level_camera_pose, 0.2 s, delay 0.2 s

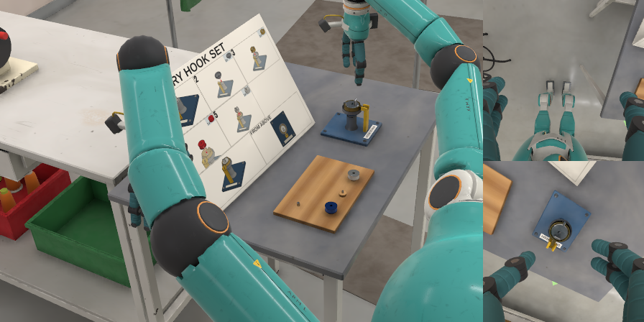R 205 789 1393, 0 100 1, -7 -1 100, 64, tips 0 -42 146, 12 40 147, -12 40 147. L -171 687 859, 0 100 0, 42 0 91, 126, tips 0 75 145, 12 -74 147, -12 -74 147. Base. Camera 955, -4 59 80, 100 7 0
R551697598500600501493499600064t500500500i500500500m500500500 L457672465500600500542500591126t500500500i500500500m500500500 B500500500

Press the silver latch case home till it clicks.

R552695596500600500493500600080t500492499i500507500m500508500
